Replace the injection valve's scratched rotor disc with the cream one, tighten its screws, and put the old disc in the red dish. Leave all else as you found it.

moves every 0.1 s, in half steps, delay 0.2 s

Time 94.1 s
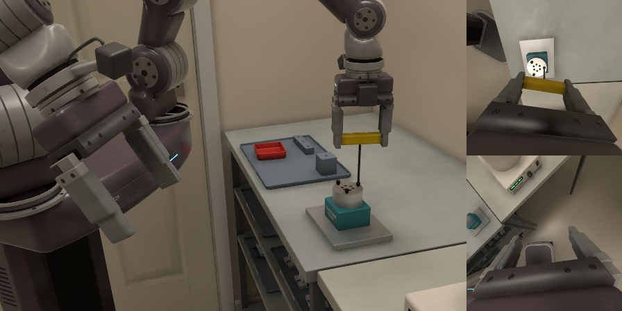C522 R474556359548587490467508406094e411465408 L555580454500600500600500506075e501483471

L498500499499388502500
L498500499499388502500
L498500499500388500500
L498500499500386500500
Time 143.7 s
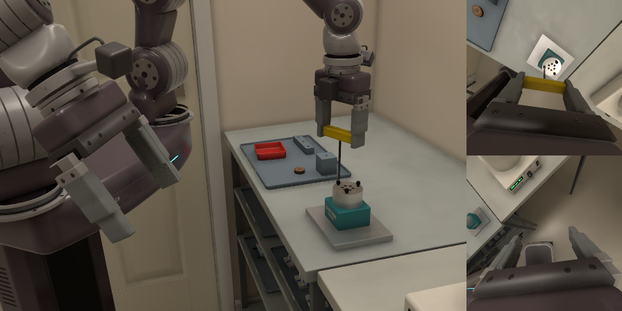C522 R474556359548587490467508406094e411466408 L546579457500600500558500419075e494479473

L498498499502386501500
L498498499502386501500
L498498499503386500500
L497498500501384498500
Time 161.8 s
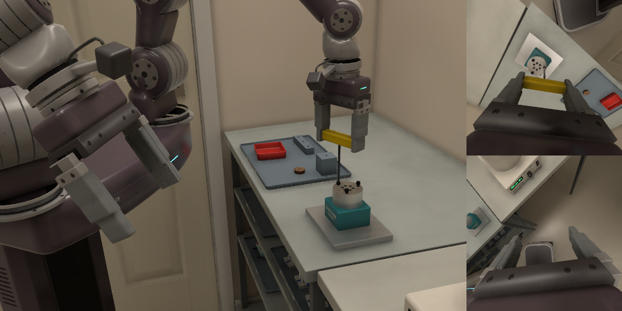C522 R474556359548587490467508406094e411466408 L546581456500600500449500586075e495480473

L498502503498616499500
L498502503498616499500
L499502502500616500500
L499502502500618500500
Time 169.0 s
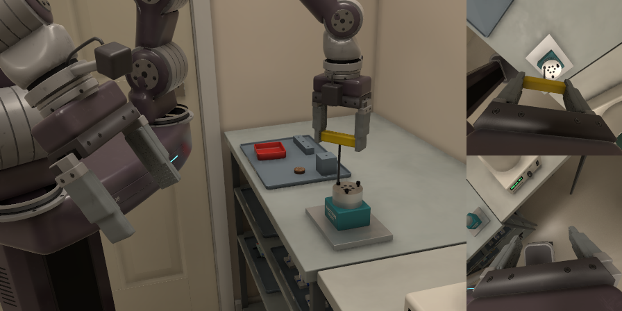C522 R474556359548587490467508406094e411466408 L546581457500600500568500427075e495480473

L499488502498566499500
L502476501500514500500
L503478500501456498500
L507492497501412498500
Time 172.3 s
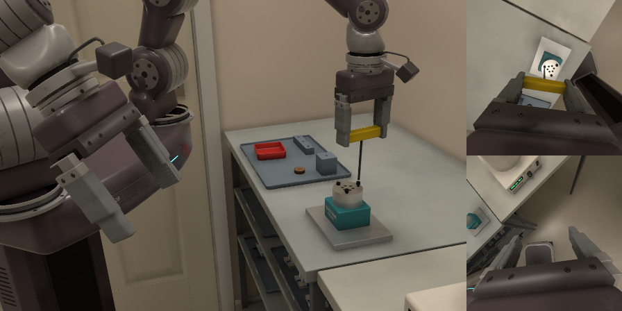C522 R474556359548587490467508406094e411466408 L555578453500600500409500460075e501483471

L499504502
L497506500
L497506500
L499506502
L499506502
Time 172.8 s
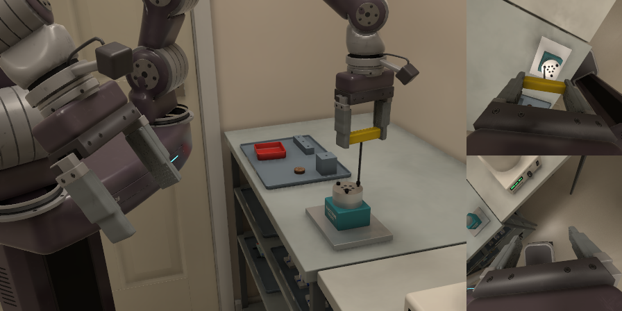C522 R474556359548587490467508406094e411466408 L555579453500600500408500460075e501483471

hold
L499506502
hold
hold
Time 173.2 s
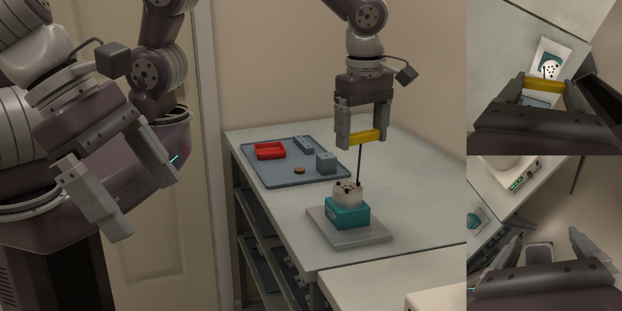C522 R474556359548587490467508406094e411466408 L555579453500600500408500460075e501483471

L499502502500546500500
L499500502500596500500
L499502502498612499500
L497502500498612499500
L497502500498612499500
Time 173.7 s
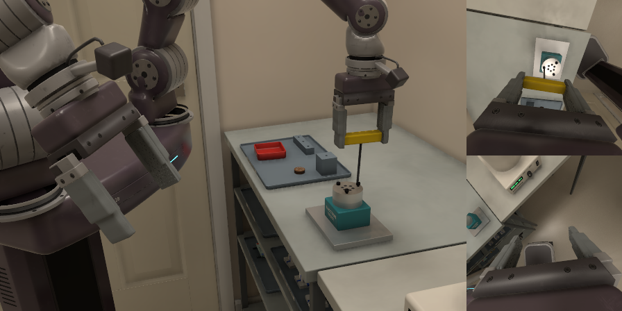C522 R474556359548587490467508406094e411466408 L555579453500600500400500495075e501483471

L499504502500612500500
L500504500500612500500
L500504500498612499500
L500506503498612499500
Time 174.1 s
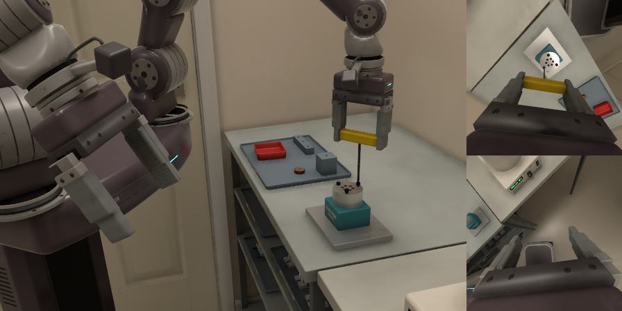C522 R474556359548587490467508406094e411466408 L555579453500600500431500572075e501483471

L500506503498612499500
L500508500498612499500
L500508500498612499500
L500508500497612500500
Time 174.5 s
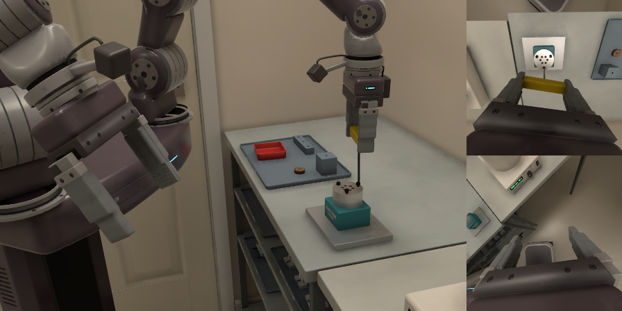C522 R474556359548587490467508406094e411466408 L554579454500600500510500599075e501483471

L500508500499612502500
L500508500499614502500
L500508500497614500500
L498508499497612500500
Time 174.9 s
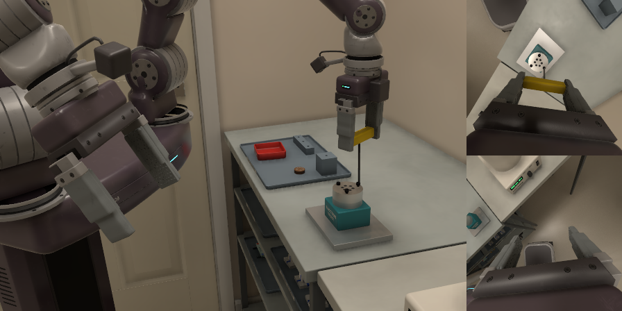C522 R474556359548587490467508406094e411466408 L555579454500600500582500557075e501483471

L498508499497612500500
L498508499499612502500
L498508499499612502500
L498508499499614502500
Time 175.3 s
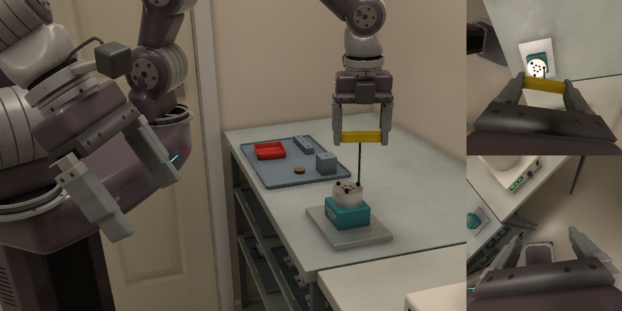C522 R474556359548587490467508406094e411466408 L555579454501600500599499485075e501483471

L497508500499614502500
L497508500499612502500
L496508499498604503500
L496508502500564503500
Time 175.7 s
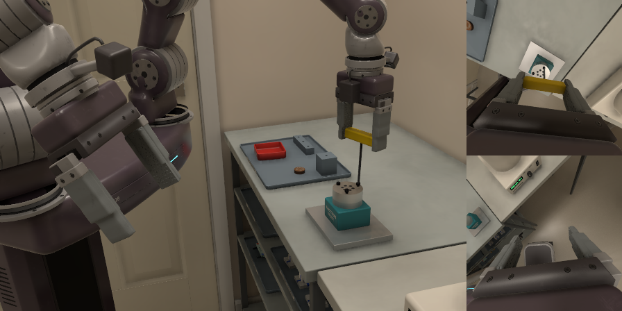C522 R474556359548587490467508406094e411466408 L556579454501600500543500410075e501483471

L496508502500522503500
hold
hold
L495488504500498503500
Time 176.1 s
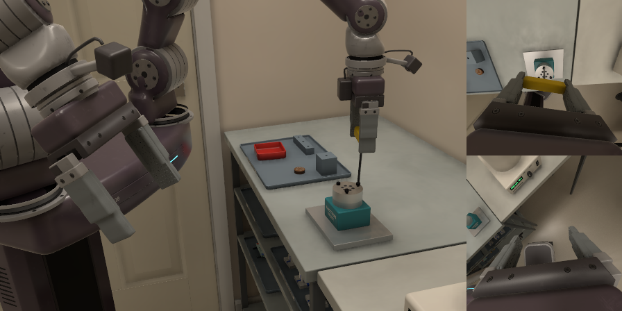C522 R474556359548587490467508406094e411466408 L556579453501600500494500400075e501483471

L493472503500488503500
L495470504500448500500
L493480507501406498500
L490490510503390500500
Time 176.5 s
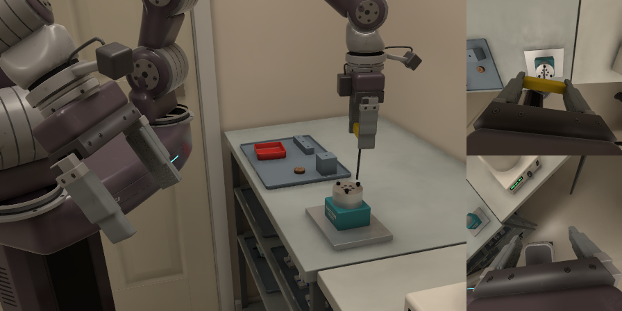C522 R474556359548587490467508406094e411466408 L555577454500600500498500400075e500482472

L487496511502388501500
L487500511500388500500
L490500510502388501500
L490500510502388501500
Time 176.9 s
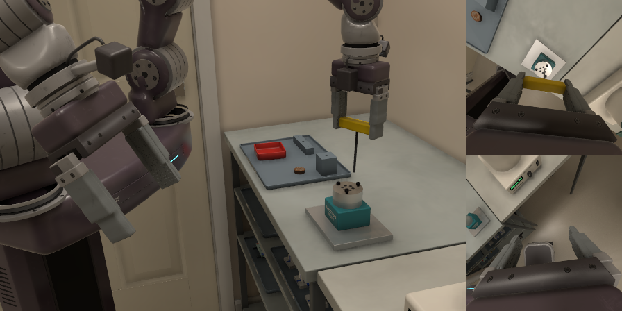C522 R474556359548587490467508406094e411466408 L553574456500600500569500428075e498480473

L489500509502388501500
L489500509502388501500
L489500512502388501500
L490500510501390498500
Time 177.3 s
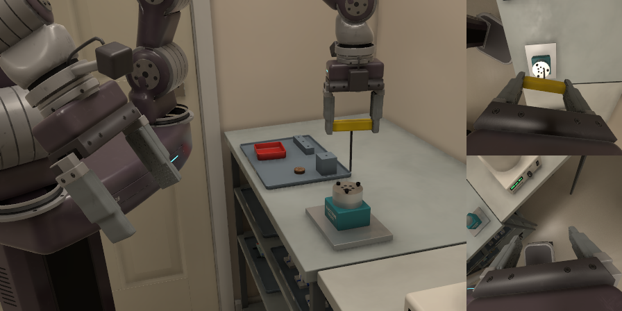C522 R474556359548587490467508406094e411466408 L551575458500600500600500506075e496479474

L489500509501390498500
L489500509502390501500
L490500510502388501500
L490500510500388500500
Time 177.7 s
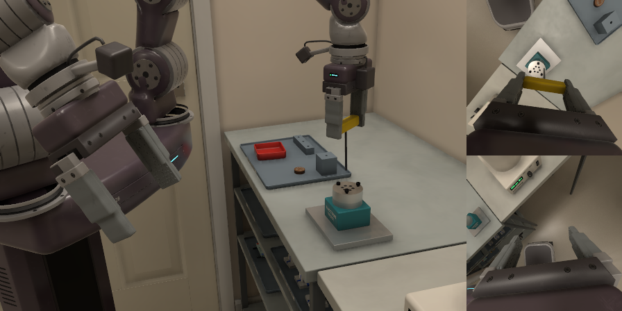C522 R474556359548587490467508406094e411466408 L549575460500600500561500580075e494478475

L489500509500388500500
L489500509502388501500
L490500510503388500500
L490500510501388498500
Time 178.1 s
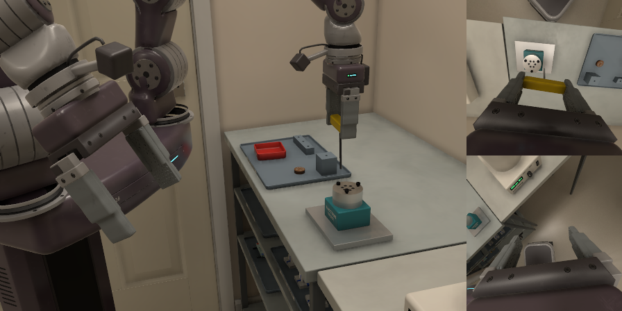C522 R474556359548587490467508406094e411466408 L547576462500600500478500598075e493478476

L490500510500386500500
L489500509502388501500
L489500509502388501500
L489500509501388498500
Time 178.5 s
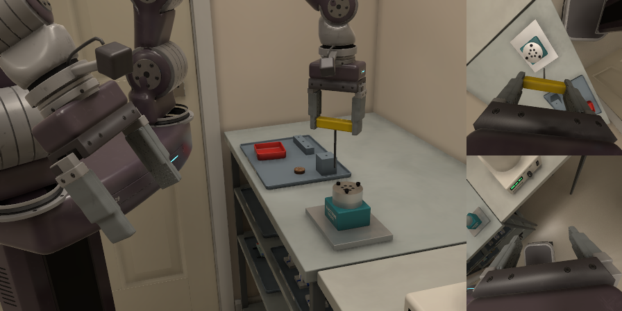C522 R474556359548587490467508406094e411466408 L545576464500600500411500546075e492477477

L491498509501396498500
L494498505500436500500
L498500503500478500500
hold
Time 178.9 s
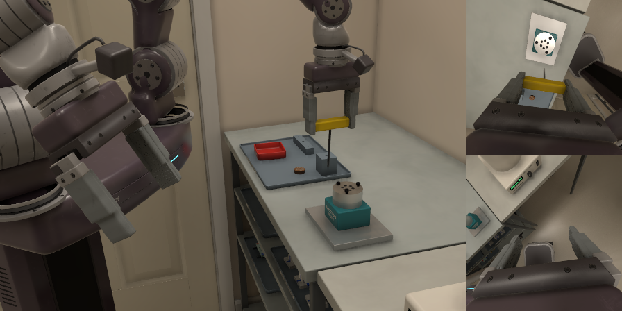C522 R474556359548587490467508406094e411466408 L543576466500600500407500464075e490476478

L500498500
L504498495500500500500
L524498473500494500500
L545500451500490500500
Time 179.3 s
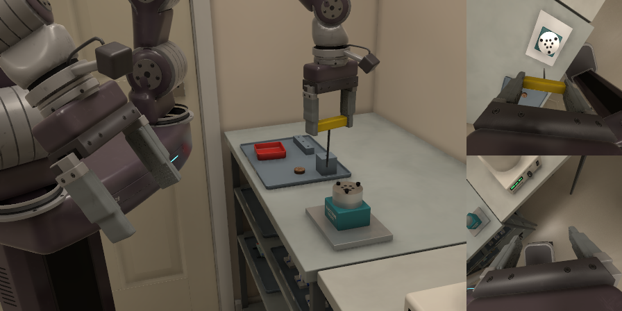C522 R474556359548587490467508406094e411466408 L543576466500600500411500455075e490476478

L556502439500490500500
L554502443500490500500
L533506465498492499500
L508508489
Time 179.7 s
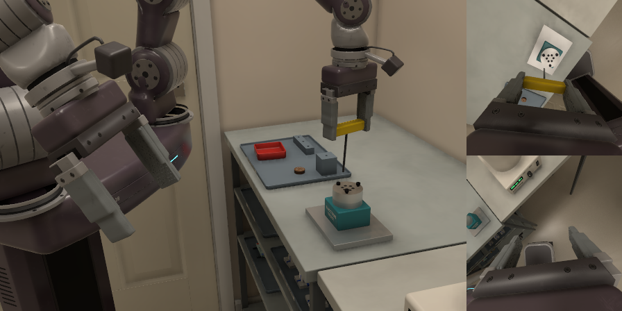C522 R474556359548587490467508406094e411466408 L551576457499600500413500450075e497480473

L497504500500500497500
hold
hold
hold
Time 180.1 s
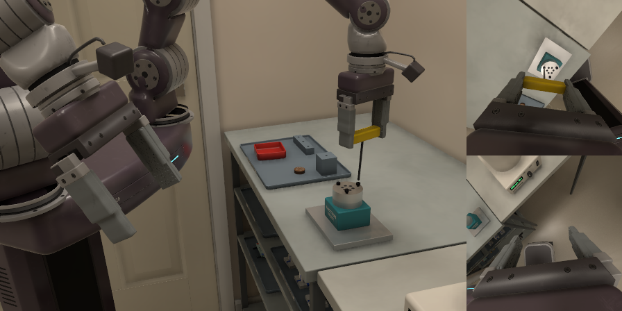C522 R474556359548587490467508406094e411466408 L556578453500600500415500447075e501483471

L500500500
L497502500
L497504500
L497506500
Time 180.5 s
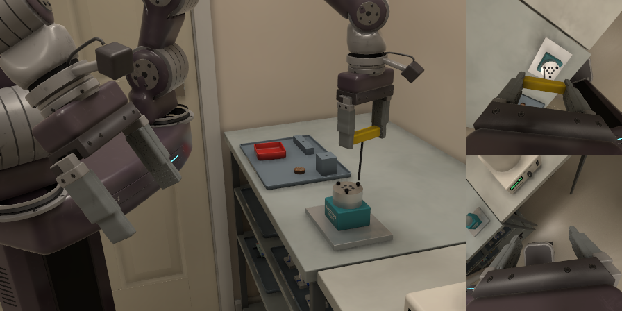C522 R474556359548587490467508406094e411466408 L556578453500600500415500447075e501483471

L499506502
L500506500
hold
hold
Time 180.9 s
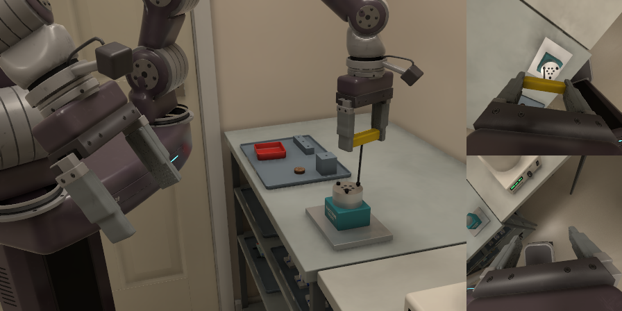C522 R474556359548587490467508406094e411466408 L556580453500600500415500447075e501483471

hold
L498502499498550499500
L497500498497598500500
L494502498497614500500
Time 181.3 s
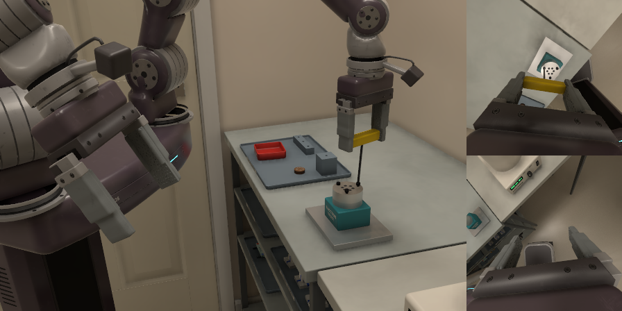C522 R474556359548587490467508406094e411466408 L556580453500600500415500447075e502484471

L494502498498616499500
L494500501500614500500
L494500501499614502500
L496500502499616502500
